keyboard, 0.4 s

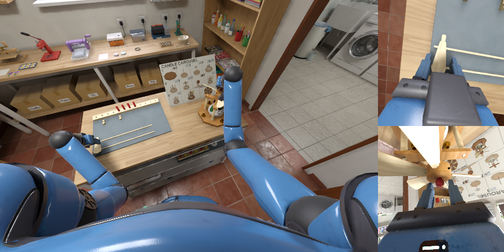R 199 482 629, 6 76 65, -99 -6 15, 36. L -558 657 340, -17 91 39, 92 0 39, 48. Base. Camera 1498, 0 82 58, 100 0 0

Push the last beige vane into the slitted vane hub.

L> f26 w1 l1
